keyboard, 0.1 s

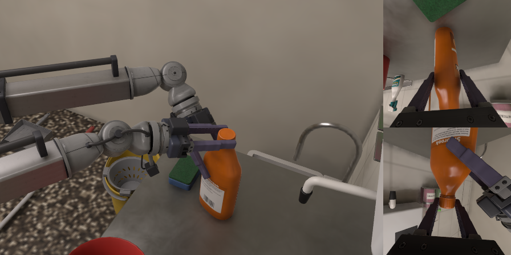R 102 547 597, 94 19 29, -30 0 95, 38. L 94 657 610, 48 66 -58, 77 0 64, 60. Camera 793, 3 66 75, 100 -5 0

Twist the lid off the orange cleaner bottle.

R> s1 q2 x37 L> x10
